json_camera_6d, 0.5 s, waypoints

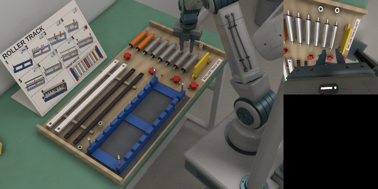R 189 -195 1667, 3 66 75, 94 23 -24, 31. Base. Camera 2088, -4 -65 -76
{"arm": {"position": [0.189, -0.195, 1.667], "rotation": [0.335, -0.718, 0.610, 0.942, 0.232, -0.244], "gripper": 0.031}, "base": [0.000, 0.000, 0.000]}

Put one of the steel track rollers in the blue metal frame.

{"arm": {"position": [0.215, -0.175, 1.721], "rotation": [0.586, -0.625, 0.516, 0.810, 0.426, -0.403], "gripper": 0.031}, "base": [0.000, 0.000, 0.000]}
